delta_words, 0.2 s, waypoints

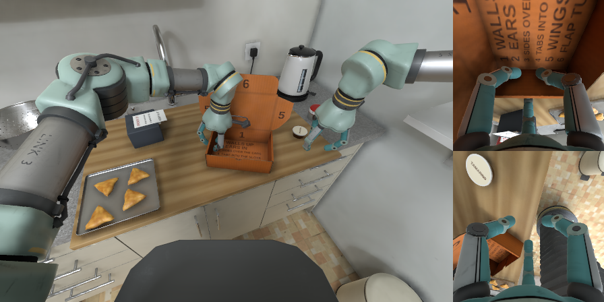R 271 389 397, -5 99 12, 3 12 -99, 52, tips 0 -34 147, 30 17 147, -30 17 147. L -47 457 463, -18 98 3, 37 9 -92, 30, tips 0 23 147, 20 -11 146, -20 -12 146. Base. Head 0 47. Camera 526, 0 73 68, 100 0 0

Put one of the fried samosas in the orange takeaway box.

R right 22 down 10 away 60 tipnear 4 tipright 1 close 1t500500500i500500501m500500500 L left 1 away 1 close 1i500500500m500500500 B500500500 E499500
